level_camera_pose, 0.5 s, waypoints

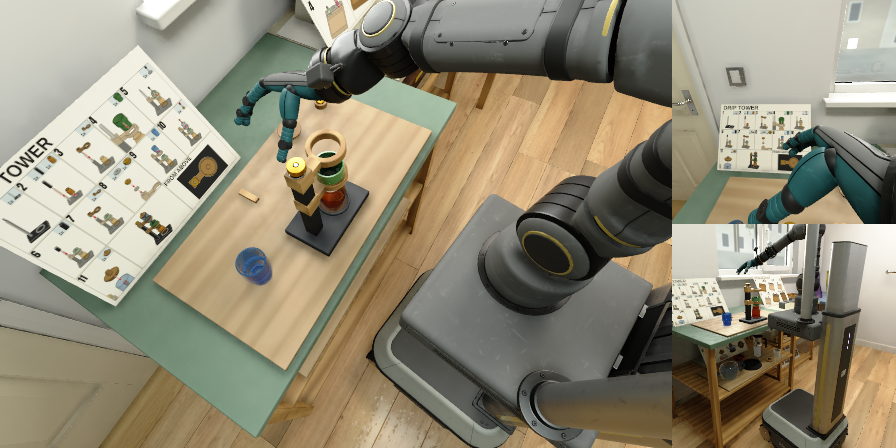R -134 402 334, -52 69 -50, -68 2 74, 80, tips 12 -7 104, 18 85 105, 4 86 105. Base. Camera 1486, -7 90 43, 100 8 0
R467601333448569450432502574080t500500500i500500500m500500500 B500500500

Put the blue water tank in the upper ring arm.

R454627312443576467451501587080
